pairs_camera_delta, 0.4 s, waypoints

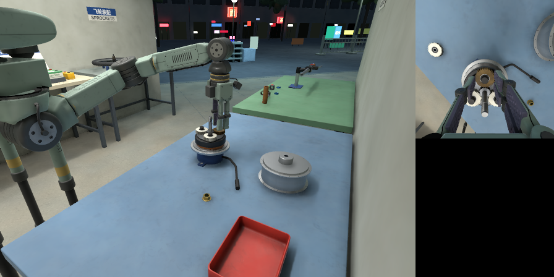R 40 -57 817, 0 90 43, 48 38 -79, 38. Base. Camera 1234, 0 -90 -43

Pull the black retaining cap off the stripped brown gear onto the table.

position x=-1 y=+5 z=+3 rotation rx=-0.1 ry=+0.0 rz=-0.1 grip=-9
